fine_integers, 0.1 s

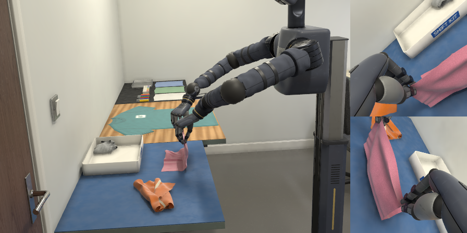R 563 -202 124, 8 9 -99, 65 75 12, 0, tips 13 40 125, 20 50 125, 4 48 126, -13 47 122, -28 48 109. L 555 26 144, 11 -1 -99, -99 8 -11, 0, tips 15 -40 125, 20 -52 126, 4 -48 126, -13 -47 122, -28 -49 110. Base. Camera 556 1844 748, 2 -97 -26, -100 0 -6
56271,-20249,12440,10721,29004,1733,0,1298,4037,12516,2042,4981,12542,412,4844,12567,-1258,4676,12206,-2790,4846,10941,55503,2553,14365,-20812,22473,-1319,0,1465,-4004,12519,2048,-5165,12601,408,-4789,12621,-1284,-4716,12174,-2779,-4922,10950,0,0,0

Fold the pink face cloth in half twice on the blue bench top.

54450,-20328,10719,10716,28974,1867,0,1681,6151,11707,1955,3785,12081,475,4297,12276,-1258,4671,12207,-2782,4921,10940,53695,2555,12504,-20755,22408,-1401,0,1664,-6092,11709,1954,-3879,12110,454,-4123,12275,-1282,-4764,12171,-2762,-4990,10945,1,0,-1
